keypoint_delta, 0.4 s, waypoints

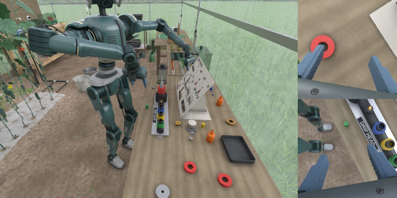R -58 395 730, 15 90 40, 94 -1 -35, 66. L 375 558 1245, 29 88 -37, -77 -1 -64, 76. Base. Camera 648, -1 56 83, 100 1 0

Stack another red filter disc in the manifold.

R500500500500500500500500500 L540542512522504509498503534 B500500500
